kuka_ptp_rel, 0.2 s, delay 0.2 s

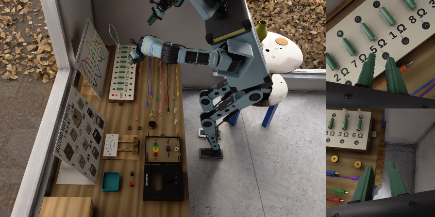R joints 93 68 -57 121 -116 71 29, 550 -309 178, 58 15 -80, 34 -94 8, 24. L joints 131 12 -119 83 -99 47 30, 631 19 84, 41 -17 -89, -70 -68 -19, 19. Torso joints 370. Base. Camera 417 1619 1420, 0 -67 -74, -100 -5 4

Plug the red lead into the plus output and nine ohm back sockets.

R: PTP_REL {A1 2.17, A2 -5.44, A3 -3.05, A4 0.49, A5 0.30, A6 8.36, A7 -3.76}
L: PTP_REL {A1 2.53, A2 2.23, A3 -2.37, A4 4.66, A5 3.47, A6 9.43, A7 -8.50}
